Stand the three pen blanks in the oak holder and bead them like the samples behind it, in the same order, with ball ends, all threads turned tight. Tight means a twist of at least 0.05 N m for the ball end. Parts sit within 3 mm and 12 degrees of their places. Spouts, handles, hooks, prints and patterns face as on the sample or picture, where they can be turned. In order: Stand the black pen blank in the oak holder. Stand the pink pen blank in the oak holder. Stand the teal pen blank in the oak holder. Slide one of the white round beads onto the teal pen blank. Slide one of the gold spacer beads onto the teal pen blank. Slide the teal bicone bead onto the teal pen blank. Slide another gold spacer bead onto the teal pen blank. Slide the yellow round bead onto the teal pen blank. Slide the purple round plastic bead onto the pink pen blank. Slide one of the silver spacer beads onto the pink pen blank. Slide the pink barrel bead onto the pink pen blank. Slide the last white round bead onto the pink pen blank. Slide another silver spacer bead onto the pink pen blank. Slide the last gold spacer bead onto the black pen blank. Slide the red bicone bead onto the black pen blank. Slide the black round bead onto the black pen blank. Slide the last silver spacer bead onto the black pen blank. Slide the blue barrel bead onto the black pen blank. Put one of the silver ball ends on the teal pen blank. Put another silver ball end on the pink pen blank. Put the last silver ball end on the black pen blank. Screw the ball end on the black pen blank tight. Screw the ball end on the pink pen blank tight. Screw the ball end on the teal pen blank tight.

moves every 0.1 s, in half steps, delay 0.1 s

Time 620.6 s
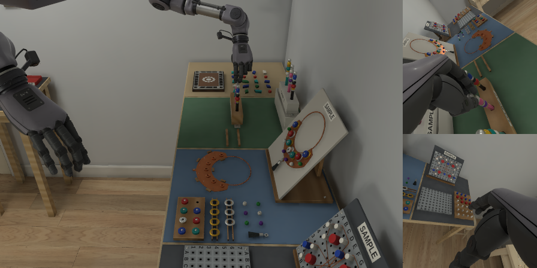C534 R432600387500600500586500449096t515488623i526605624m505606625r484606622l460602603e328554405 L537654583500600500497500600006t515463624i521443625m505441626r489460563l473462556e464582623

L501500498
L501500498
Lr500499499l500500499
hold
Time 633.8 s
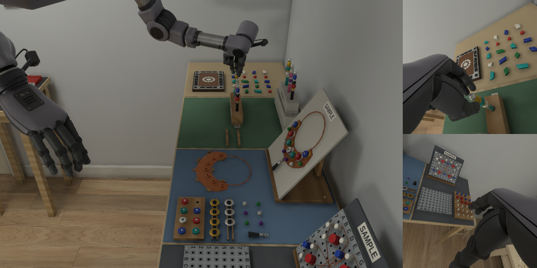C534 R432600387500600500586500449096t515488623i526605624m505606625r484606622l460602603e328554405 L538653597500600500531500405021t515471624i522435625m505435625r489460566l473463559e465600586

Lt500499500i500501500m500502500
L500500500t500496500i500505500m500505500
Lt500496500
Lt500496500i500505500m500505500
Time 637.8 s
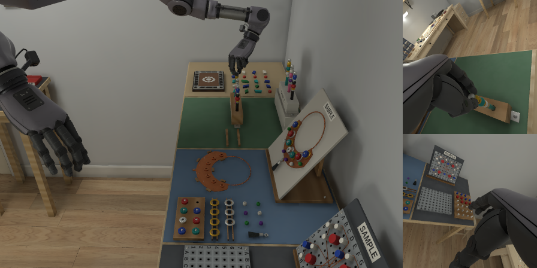C534 R432600387500600500586500449096t515488623i526605624m505606625r484606622l460602603e328554405 L538654598501600500575500566005t514464624i521444626m505444625r488457556l472460551e484582602

Lt502487496
Lt501494498i500503499m500503499
L500500500500498500500t500501500i500500499m500500499
L500500500500496500500i500499500
Lm500499500
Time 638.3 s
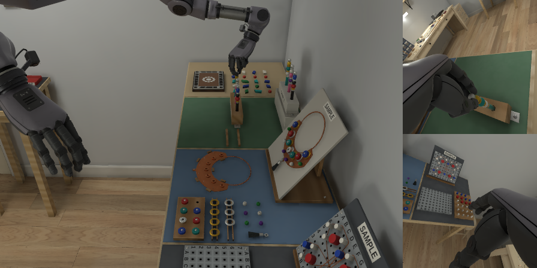C534 R432600387500600500586500449096t515488623i526605624m505606625r484606622l460602603e328554405 L538653598500600500575500566006t514465624i521443626m505444625r488457556l472460551e484582602

L500500500500498500500t500501500i500499500m500499500
L500500500500496500500i500498500m500498500
L500500500500480500500t500505500i501494500m500494500r500500501l500500501
L500500500500454500500t500506500i501492500m500493500r500501505l500501504
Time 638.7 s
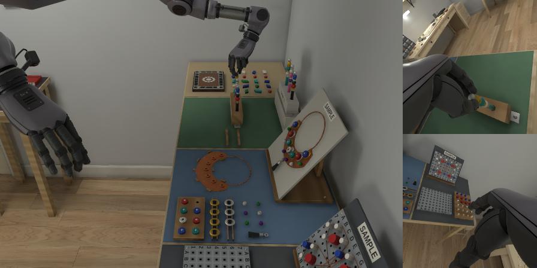C534 R432600387500600500586500449096t515488623i526605624m505606625r484606622l460602603e328554405 L538654598500600500573500568010t514467624i521442625m505442625r488457556l472460551e483582602

L499500502500428500500t501504500i501495500m500495500r500503506l501502506
L499500502500408500500t501501500r500502507l501502506
L497500500498394499500r500501505l500501504
L497500500498390499500r500500504l500500503
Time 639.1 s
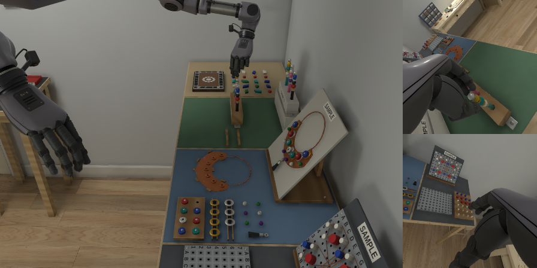C534 R432600387500600501586500449096t515488623i526605624m505606625r484606622l460602603e328554405 L538654598500600501533499595022t515472624i522435626m505435625r489460562l473462556e473580617

L497500497497398500500l500500502
L498500496497406497500
L500500497497416497500
L500500497497424497500
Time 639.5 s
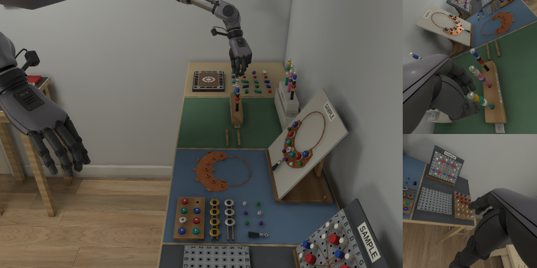C534 R432600387500600501586500449096t515488623i526605624m505606625r484606622l460602603e328554405 L538654598499600502465498594021t515471624i522435626m505435625r489460566l473462559e459570637

L500498497500432497500
L498498496500432497500
L501500496500430497500
L501502496500422497500
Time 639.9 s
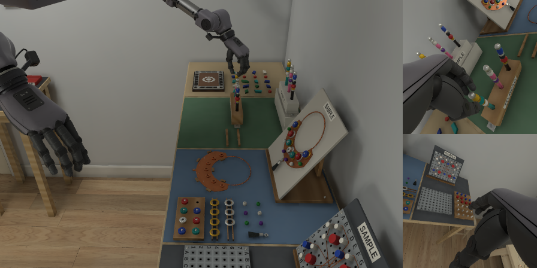C534 R432600387500600500586500449096t515488623i526605624m505606625r484606622l460602603e328554405 L537653598499600500417499556021t515471624i522435626m505435625r489460566l473462559e449572640

L501500496500412497500
L501500498501406498500
L503500500501398498500
L503500497501394498500
